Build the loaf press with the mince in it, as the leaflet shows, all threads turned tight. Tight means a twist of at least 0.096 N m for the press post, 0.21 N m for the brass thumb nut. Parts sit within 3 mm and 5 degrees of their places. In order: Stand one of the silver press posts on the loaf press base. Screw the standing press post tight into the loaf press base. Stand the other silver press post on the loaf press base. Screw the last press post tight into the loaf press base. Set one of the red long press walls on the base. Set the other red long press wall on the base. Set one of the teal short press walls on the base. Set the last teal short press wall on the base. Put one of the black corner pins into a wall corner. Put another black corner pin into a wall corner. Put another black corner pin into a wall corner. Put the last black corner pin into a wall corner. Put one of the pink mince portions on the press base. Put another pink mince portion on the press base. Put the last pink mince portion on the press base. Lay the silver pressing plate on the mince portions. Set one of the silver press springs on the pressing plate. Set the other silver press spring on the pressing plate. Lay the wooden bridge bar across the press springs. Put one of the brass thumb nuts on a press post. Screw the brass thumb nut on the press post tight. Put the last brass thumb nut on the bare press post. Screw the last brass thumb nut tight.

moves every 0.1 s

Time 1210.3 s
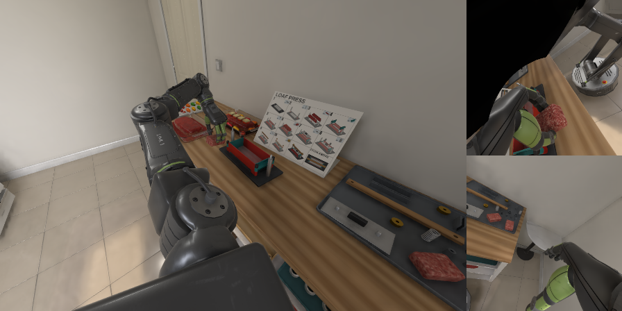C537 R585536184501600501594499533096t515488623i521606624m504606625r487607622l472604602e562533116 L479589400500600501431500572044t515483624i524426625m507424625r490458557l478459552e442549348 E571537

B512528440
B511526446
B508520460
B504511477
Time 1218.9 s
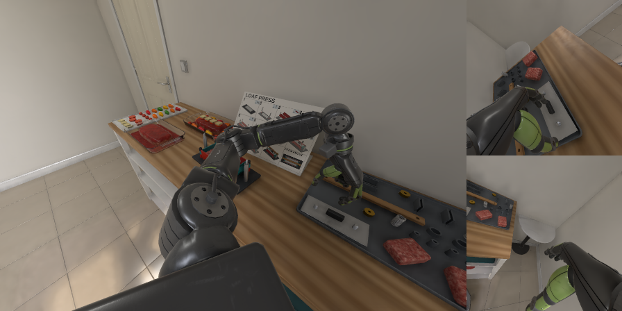C538 R585536184501600500594499533096t515488623i521606624m504606625r487607622l472604602e558533115 L573596328484598514422479560070t515495624i524411625m507411625r490460566l478460559e497574361 E571537

L545507463497498496500
L545507463497498496500
L545507463497498496500
L545507464497498496500
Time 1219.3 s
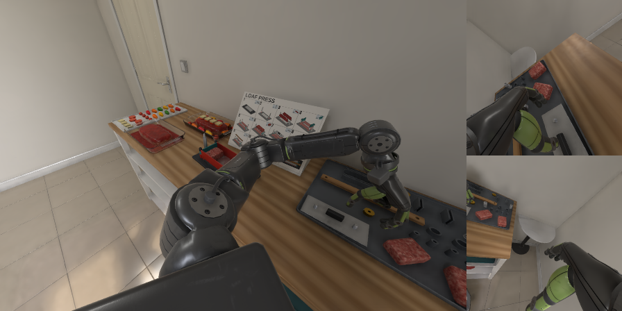C538 R585536184500600500594499533096t515488623i521606624m504606625r487607622l472604602e558533115 L593599312489599509420486558070t515495624i524411625m507411625r490460566l478460559e517579354 E571537

L545507464498498496500
L545508464498498496500
L544508464498498495500
L544508465498498495500
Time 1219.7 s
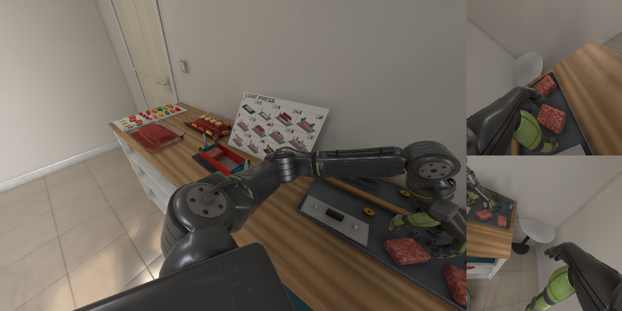C538 R585536184500600500594499533096t515488623i521606624m504606625r487607622l472604602e558533115 L613602296494600505417492556070t515495624i524411625m507411625r490460566l478460559e534582342 E571537

L544509465497498496500
L544508466497498496500e530498467
L541508468498498496500e527496467
L533506474499498496500
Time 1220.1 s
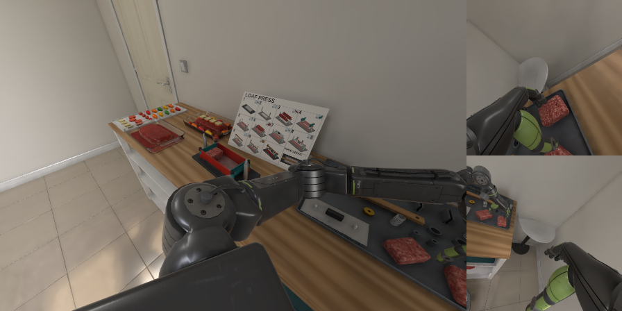C538 R584536184500600500594499533096t515488623i521606624m504606625r487607622l472604602e558533115 L632606281498600501416497554070t515495624i524411625m507411625r490460566l478460559e548581327 E571537

L524504482499498497500
L512502492499499498500
L503501499
hold
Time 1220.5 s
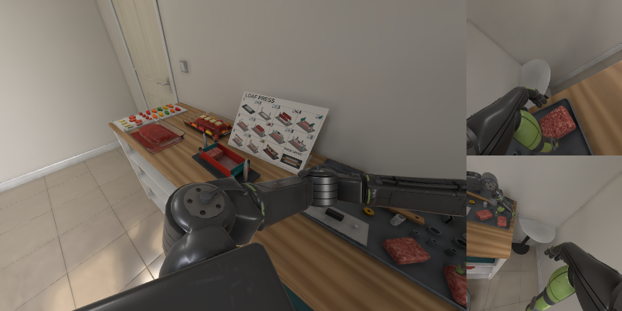C538 R584536184500600500594499533096t515488623i521606624m504606625r487607622l472604602e558532115 L637607277499600500415499553070t515495624i524411625m507411625r490460566l478460559e552580321 E571537

hold
hold
hold
L498498501
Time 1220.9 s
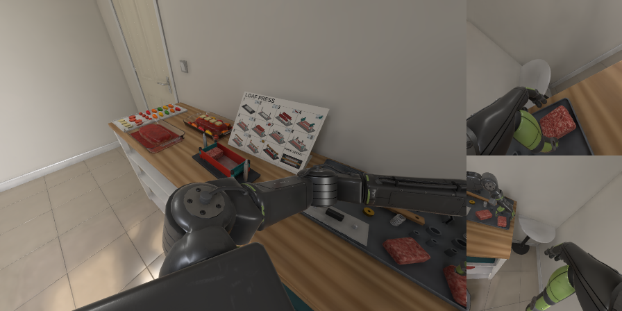C538 R584536184500600500594499533096t515488623i521606624m504606625r487607622l472604602e558532115 L638607277500600500415500553070t515495624i524411625m507411625r490460566l478460559e552580321 E571537

L496498502
hold
hold
hold
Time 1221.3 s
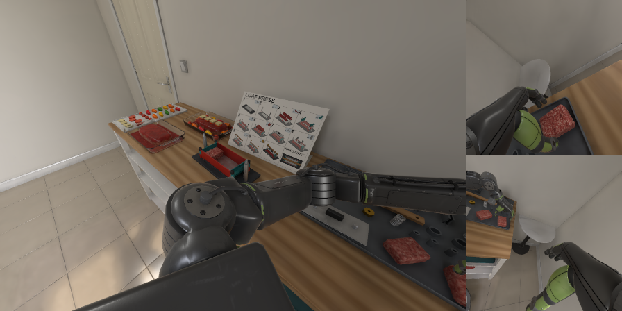C538 R584536184500600500594499533096t515488623i521606624m504606625r487607622l472604602e558532115 L637607277500600500415500552070t515495624i524411625m507411625r490460566l478460559e551580322 E571537

L500509501500501499500
L501518501500502499500t500494500i500506500m500505500
L500522502
L499518501499501500500t500494500i500506500m500505500
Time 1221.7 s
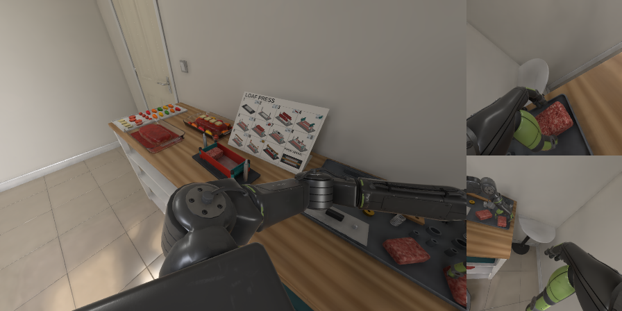C538 R584536184500600500594499533096t515488623i521606624m504606625r487607622l472604602e558532115 L638614278500600500416500554060t515491624i524416625m507415625r490460566l478460559e551583321 E571537

L498511500t500495500i500506500m500505500
Lt500496500i500505500m500505500
Lt500496500i500505500m500505500
Lt500501500i500499500m500504500
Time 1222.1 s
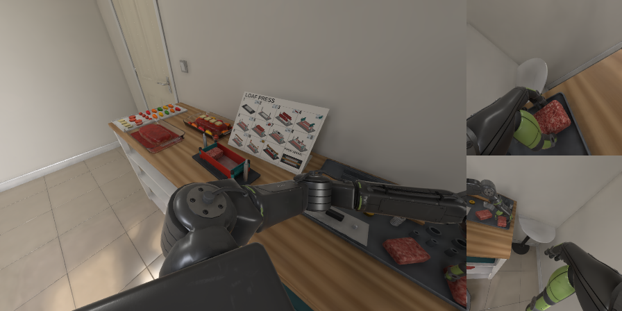C538 R584536184500600500594499533096t515488623i521606624m504606625r487607622l472604602e558532115 L637616278500600499416500554053t515488624i524420625m507420625r490460566l478460559e550585321 E571537

Lt501498500i500501500m500500501
Lt501493500i500503500m500501500r500500498l501500499
Lt501491500r500500497l501500497
L499499501i499504500m500503499
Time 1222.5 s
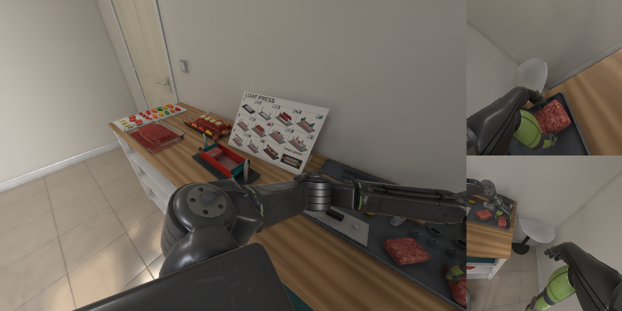C538 R584536184500600500594499533096t515488623i521606624m504606625r487607622l472604602e558532115 L637616278500600499416500554051t515487625i524420625m507420625r490460564l479460557e550585321 E571537

Lt500493499i499505499m500504499r500500497
Lr500500497l500500498
Ll500500498
Li500504500r500500497l500499498
hold
Lt500493500i500505500m500504500r500499498l500499498e501488506
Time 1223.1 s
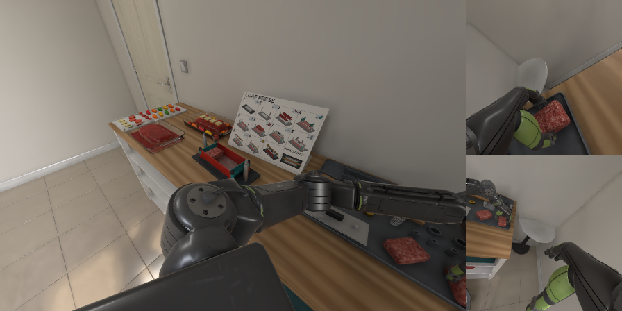C538 R584536184500600500594499533096t515488623i521606624m504606625r487607622l472604602e558532115 L638616278500600499416500554049t515485624i524422625m507422625r490460559l478460554e550585321 E571537

Le501480510
Le501476511
Lt500493499r500499499e501477509
Le501478507
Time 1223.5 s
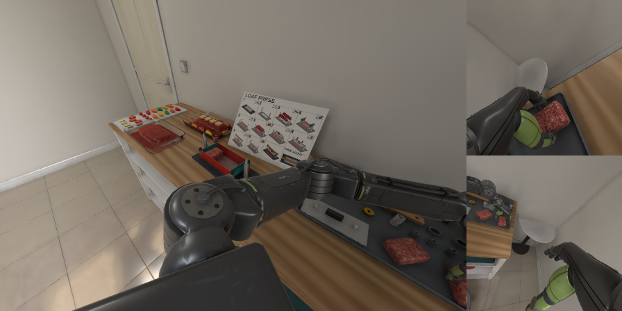C538 R584536184500600500594499533096t515488623i521606624m504606625r487607622l472604602e558533115 L637617277500600500416500554047t515485624i524423625m507423625r490459558l478459552e550576326 E571537

L499498501e500477506
Le501475504
L499498501e503476501
Le502478500
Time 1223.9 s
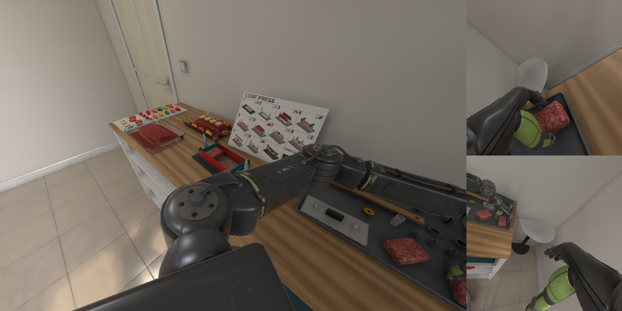C538 R584536184500600500594499533096t515488623i521606624m504606625r487607622l472604602e558533115 L637617277500600500416500554046t514484624i524423625m507423625r490458558l478459552e551566327 E571537

Le501477500
Lt501493499i500505499m499504499r500499499
hold
hold
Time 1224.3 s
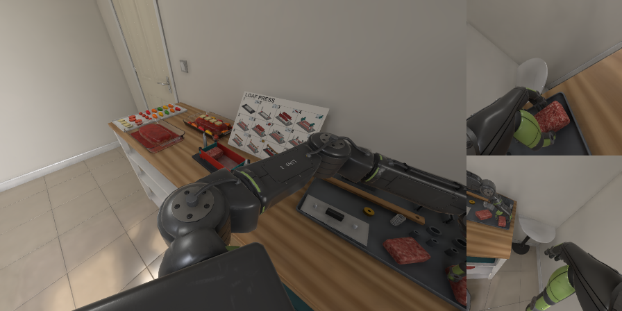C538 R584536184500600500594499533096t515488623i521606624m504606625r487607622l472604602e558532115 L637616278500600500416500554045t515484624i524424625m506424625r490458557l478459552e551559327 E571537

L499498501
L499498501
hold
L499491500e500494499
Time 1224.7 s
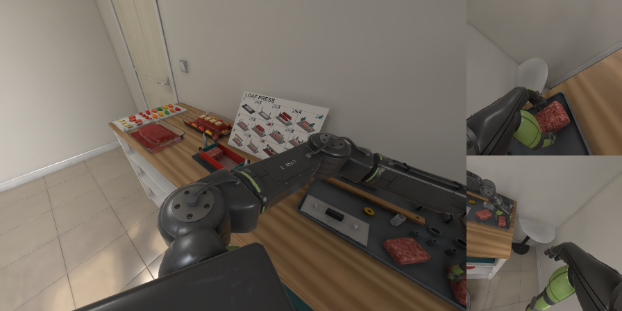C538 R584536184500600500594499533096t515488623i521606624m504606625r487607622l472604602e558532115 L637616278500600500416500554044t515484624i524424625m506424625r490457557l478459552e551559327 E571537

L498482501e500488500
L495471506500497499500
L490464514500494499500
L483465525500489500500
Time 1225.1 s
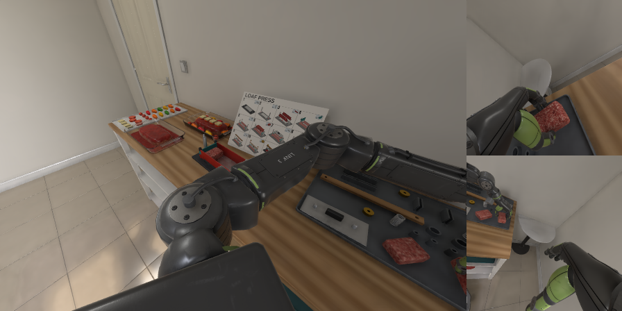C538 R584536184500600500594500533096t515488623i521606624m504606625r487607622l472604602e558533115 L636606280501600500414501550044t515484624i524424625m506424625r490457557l478459552e549553331 E571537

L476472534500483500500
L472480540500480500500e469477529
L472485541500480500500e468480526
L471489541499480500500e468486524
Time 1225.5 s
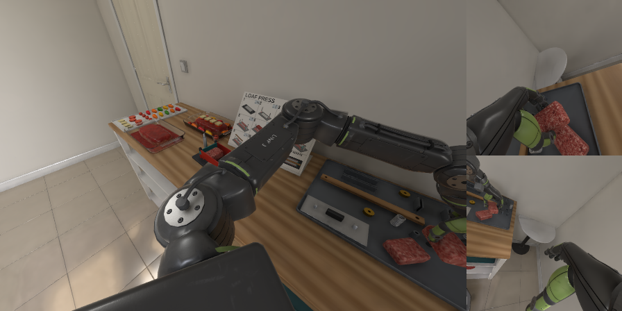C538 R584536184500600500594499533096t515488623i521606624m504606625r487607622l472604602e558533115 L625597296501600500403501525044t515484624i524424625m506424625r490457557l478459552e536543342 E571537

L470492542499479500500e467490523
L470493543500479501500e467493521
L471494543500479501500e468495518
L471495542500479500500e468497516
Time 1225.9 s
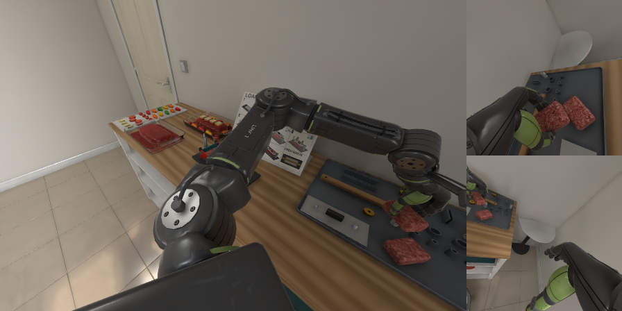C538 R585536184500600500594499533096t515488623i521606624m504606625r487607622l472604602e558533115 L613595314501600500400501494044t515484624i524424625m506424625r490457557l478459552e521540352 E571537

L470495542500479500500e468499515
L470496543500479501500e469501513
L470497543500478501500e471502511
L470498542501478501500e471504510
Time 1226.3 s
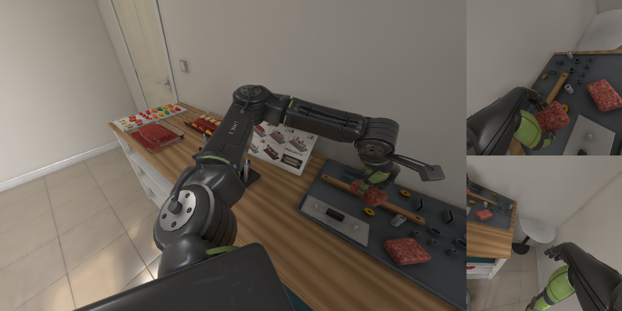C538 R585536184500600500594499533096t515488623i521606624m504606625r487607622l472604602e558533115 L600594333501600500407500462044t515484624i524424625m506424625r490457557l478459552e507541357 E571537

L470498542501479500500e471505509
L470499542500479500500e473506507
L471499542500479500500e474507506
L471499542501479501500e476507505
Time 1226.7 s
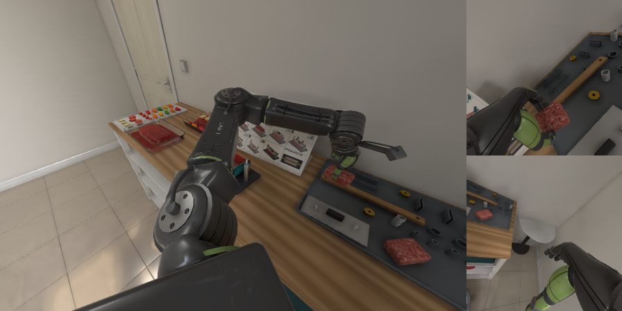C538 R585536184500600500594500533096t515488623i521606624m504606625r487607622l472604602e558533115 L588594351501600500424501435044t515484624i524424625m506424625r490457557l478459552e495543361 E571537

L471499541501479501500e477507504
L475500536500482500500e482505502
L479500529500486500500e486504501
L488499516501491500500e493503501
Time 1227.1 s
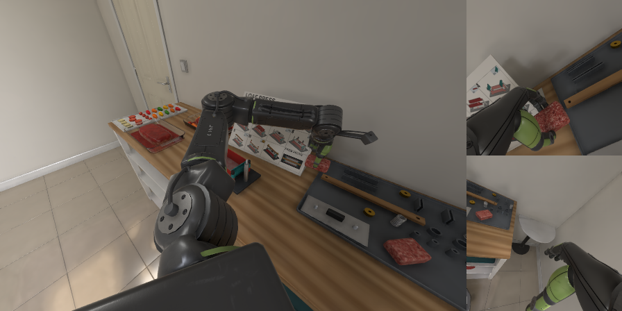C538 R585536184500600500594499533096t515488623i521606624m504606625r487607622l472604602e558533115 L577594367501600500444500417044t515484624i524424625m506424625r490457557l478459552e487546362 E571537

L495498506
Lt499493499i499503500m501503499
L500499499
hold
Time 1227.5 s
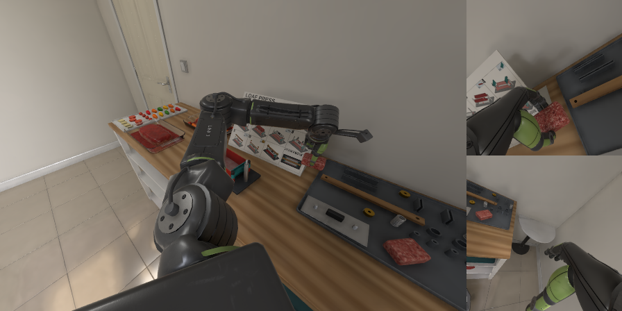C538 R585536184500600500594499533096t515488623i521606624m504606625r487607622l472604602e558533115 L576595369501600501447501415044t514483624i524424625m507424625r490457557l478459552e486547362 E571537

hold
L500498499
L500498498t501493500
hold
hold
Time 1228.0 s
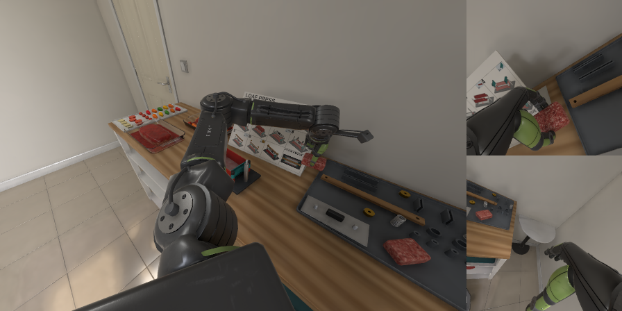C538 R585536184500600500594499533096t515488623i521606624m504606625r487607622l472604602e558533115 L576595368500600501447501415044t514483624i523424625m507424625r490457557l478459552e486547362 E571537

hold
B500498502
B498490508
B495477518
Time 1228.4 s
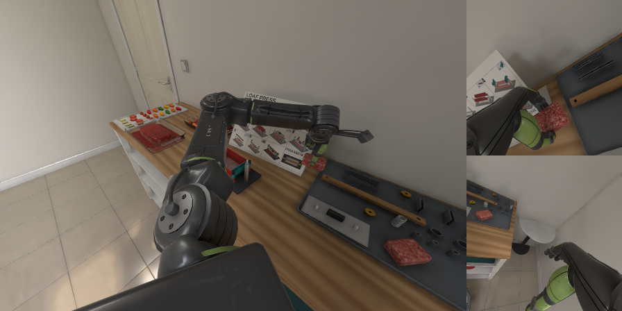C538 R585536184501600500594500533096t515488623i521606624m504606625r487607622l472604602e559533113 L576595368501600500447501415044t514483625i523424625m507424625r490457557l478459552e487547361 E571537

B492463528
B491452535
B490445540
Lt502493499i500504500 B489441544
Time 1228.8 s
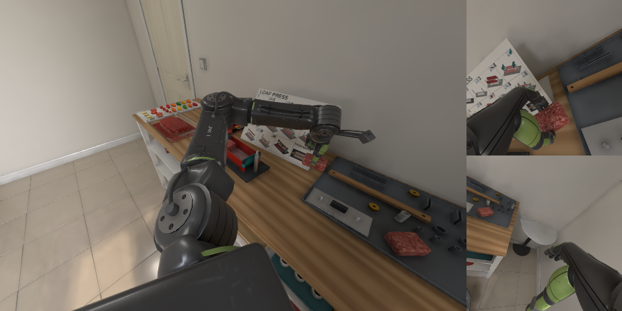C538 R585536183501600500594499533096t515488623i521606624m504606625r487607622l472604602e559534114 L576594367501600501447501415044t514483625i523424625m507424625r490457557l478459552e487546361 E571537

B489442544
B490447540
B492456534
B494466526
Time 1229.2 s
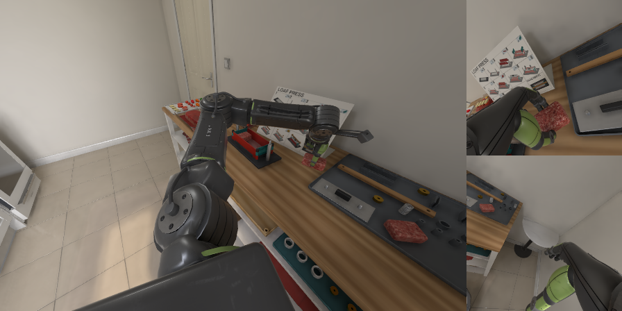C537 R585537184500600501594499533096t515488623i521606624m504606625r487607622l472604602e558533116 L576594369501600501447501415044t515483624i524424626m507424625r490457557l478459552e487547363 E571537

L500501503 B496479516
B498492506
hold
hold
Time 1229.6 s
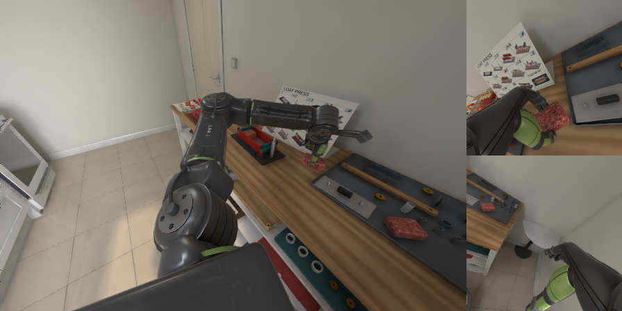C537 R584536185500600500594499533096t515488623i521606624m504606625r487607622l472604602e558532116 L576595369501600501447501415044t515483624i524424626m507424625r490457557l478459552e486547363 E571537

hold
hold
hold
hold
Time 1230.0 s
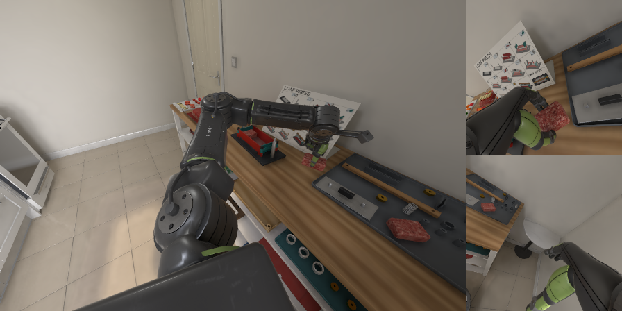C538 R585536184501600500594499533096t515488623i521606624m504606625r487607622l472604602e558533114 L576595368500600501447501415044t515483624i524424626m507424625r490457557l478459552e487547361 E571537

hold
hold
L496489505500498500500
L492478510500495500500
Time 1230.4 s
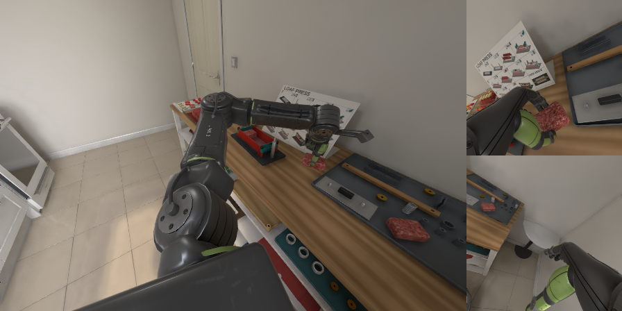C538 R585536184500600500594499533096t515488623i521606624m504606625r487607622l472604602e558533115 L576593369500600501448501415044t515483624i524424626m507424625r490457557l478459552e486546362 E571537

L485475521500489500500
L478478531500484500500
L474483538500481500500t499494499
L472487540500480500500
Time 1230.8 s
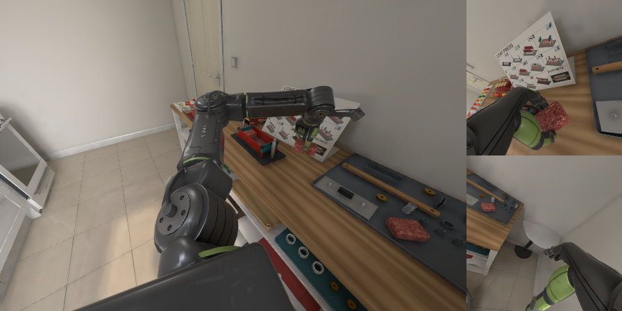C538 R585536184500600500594499533096t515488623i521606624m504606625r487607622l472604602e558533115 L567585381500600500467501406044t515483624i524424626m507424625r490457557l478459552e482547362 E571537

L472490540500480500500
L472492540501480500500e495500500
L472494540501479500500e495497499
L472496539501479500500
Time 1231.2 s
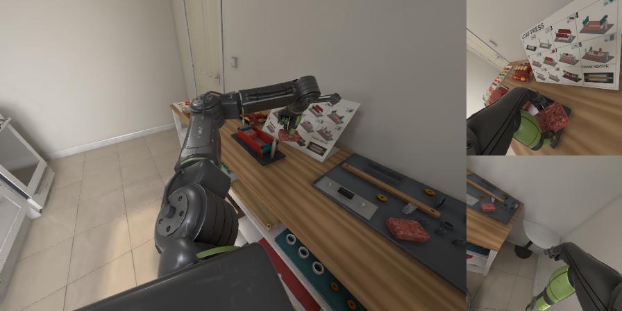C538 R585536184501600500594499533096t515488623i521606624m504606625r487607622l472604602e558533114 L555582399501600500497500400044t514483624i524425626m507424625r490457557l478459552e479547361 E571537

L473498539500480501500t502493499
L472500540500480501500
L473504539501480500500
L473509538501480500500
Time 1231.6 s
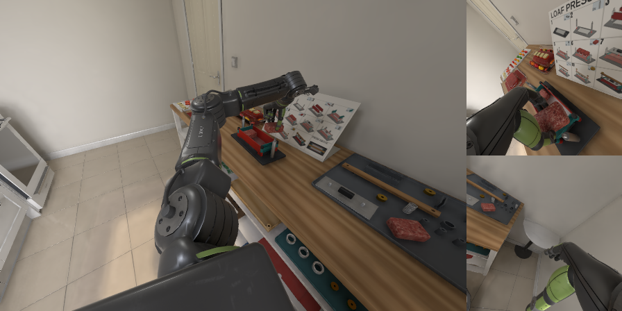C538 R585536184501600500594499533096t515488623i521606624m504606625r487607622l472604602e558533115 L544582416500600500527500404044t515483624i524424626m507424625r490457557l478459552e480547362 E571537

L476518533501483500500
L480526527501486500500
L488529516501491500500
L495525506
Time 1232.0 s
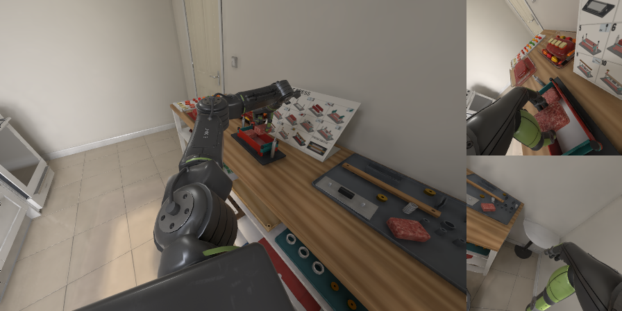C538 R585536184501600500594499533096t515488623i521606624m504606625r487607622l472604602e559533114 L536593428501600500547499412044t515483624i524424626m507424625r490457557l478459552e484549362 E571537

L499514500
hold
hold
hold
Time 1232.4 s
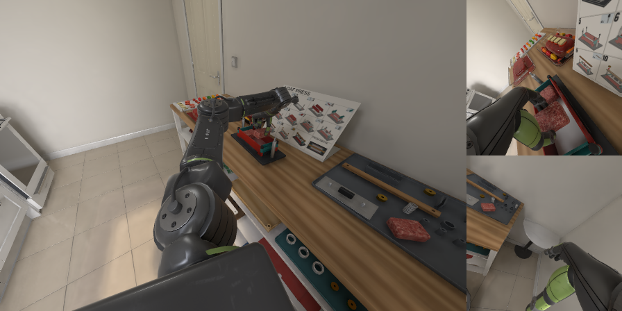C538 R585536184501600500594499533096t515488623i521606624m504606625r487607622l472604602e558533114 L535597429501600500547500412044t515483624i524424626m507424625r490457557l478459552e483551362 E571537

L499498499
hold
L500500499500499500500
L501502499e503498500
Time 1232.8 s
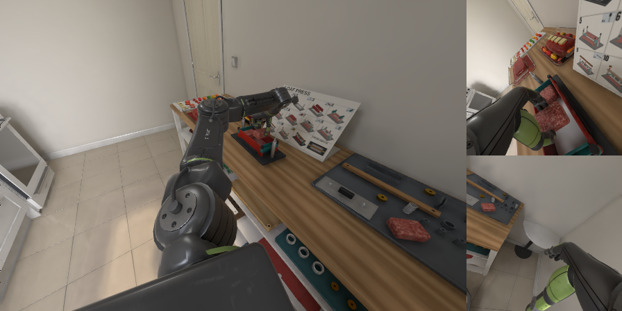C538 R585536184501600500594499533096t515488623i521606624m504606625r487607622l472604602e559533115 L535598429501600500548500412044t515483624i524424626m507424625r490457557l478459552e483551362 E571537

L501506499500499499500t499493500m499503500e501499500
L500509498
L499511498
L499512499
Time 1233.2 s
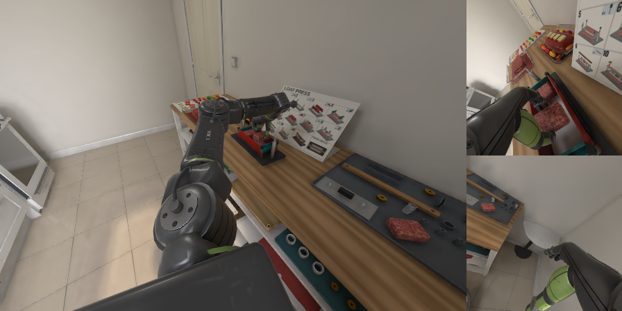C538 R585536184501600500594499533096t515488623i521606624m504606625r487607622l472604602e558533114 L536603429501600500549499413044t514483625i524424626m506424625r490457557l478459552e483552362 E571537

L500513499
L500514499
L500512499t501493499
L499510498
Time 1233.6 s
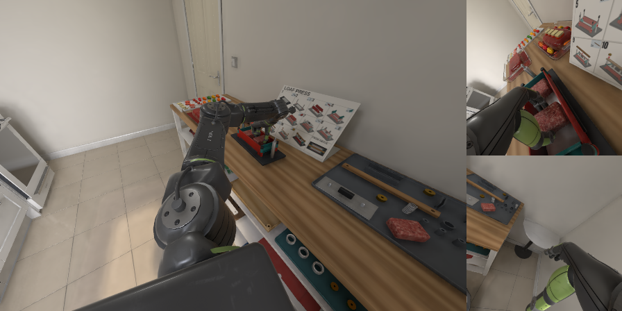C538 R585536184501600500594499533096t515488623i521606624m504606625r487607622l472604602e558533114 L536610429501600500549499413044t514483625i524424626m506424625r490457557l478459552e484553362 E571537

L499507498
L500505499
L500502499
hold
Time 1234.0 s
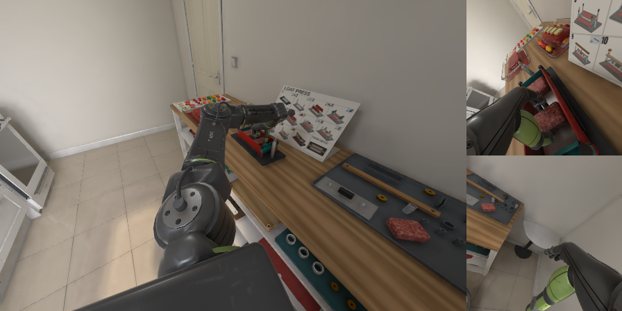C538 R585536184501600500594499533096t515488623i521606624m504606625r487607622l472604602e558533114 L536612429501600500549499413044t514483625i524424626m506424625r490457557l478459552e484554362 E571537

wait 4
L500497498
hold
hold
hold
Lt501497500i500502500m500502500
L499498499499500500500t500499500i500501500m500501500
L498496500493499497500t500502500i500498500m500498500
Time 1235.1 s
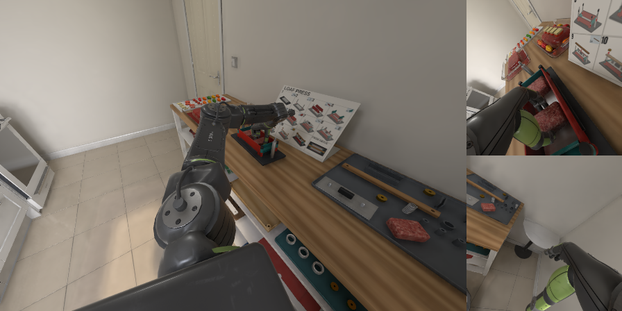C538 R585536184501600500594499533096t515488623i521606624m504606625r487607622l472604602e558533114 L535612428501600499549499413045t514484625i524424626m506424626r490457557l478459552e484554362 E571537

L498494502487499493500t500504500i500496500m500495500
L498492503484500491500t500508500i500491500m500491500r500501502l500500502
L497493503483500490500i500493500m500493500r500502503l500500503
L497494503484500491500t501504500m500497500r500502506l500501503
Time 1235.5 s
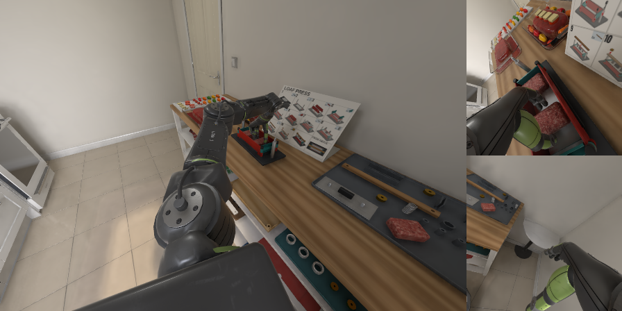C538 R585536184501600500594499533096t515488623i521606624m504606625r487607622l472604602e559533115 L535610429514596477547474416060t514491625i524416626m506416626r490459559l478459554e487554362 E571537

L498495501485500492500t501500500r500501505l500500503
L500495498487500493500r500500504l500500502
L501496496490500494500r500500502
L502497494495500497500r500500502l500500501
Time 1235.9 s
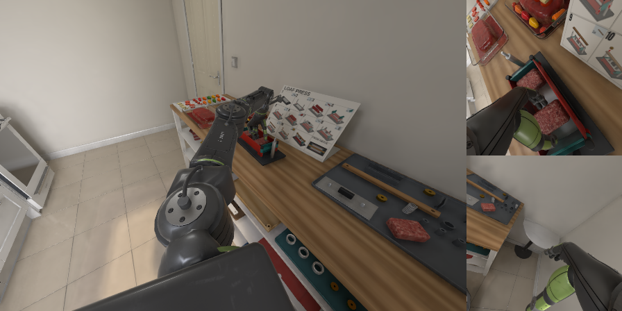C538 R585536184501600500594499533096t515488623i521606624m504606625r487607622l472604602e558533114 L536608428524588459543452423061t515491625i524415626m506416626r490460564l478459557e496554362 E571537

L503498492i500501500l501502503
L503498491500500500500
L503498492r500500501
L503498493e494495500
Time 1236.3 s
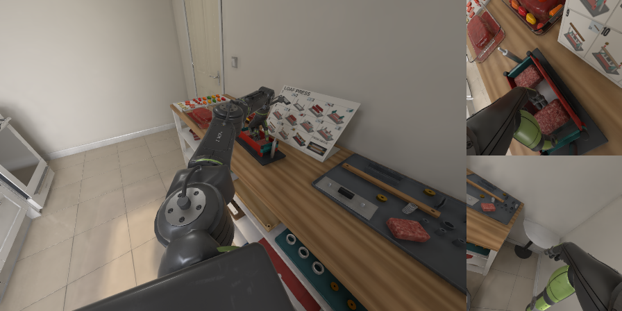C538 R585536184501600500594499533096t515488623i521606624m504606625r487607622l472604602e559533114 L537608426525587458542451424060t515491625i524415626m506416626r490460566l479461560e493554362 E571537

L502498495
L500497499
L498496502
hold
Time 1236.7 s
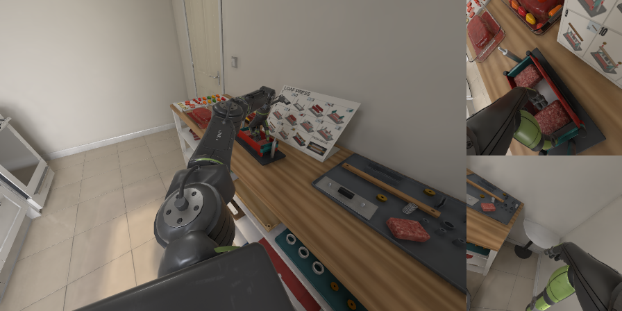C538 R585536184501600500594499533096t515488623i521606624m504606625r487607622l472604602e558533115 L537607425525587458542451424060t515491625i524416626m506416626r490460566l479461560e493553362 E571537

hold
hold
L499485499t500505500i500495500m500495500
L501471498
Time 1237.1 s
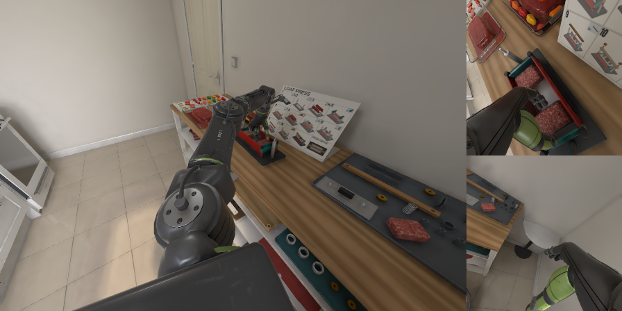C538 R585536184501600500594499533096t515488623i521606624m504606625r487607622l472604602e558533114 L537605425524587458542451424062t515492625i524415626m506415626r490460566l479461560e493552362 E571537

L507466492501501500500
L515469483502503501500
L526478470503505502500
L536487458505507502500
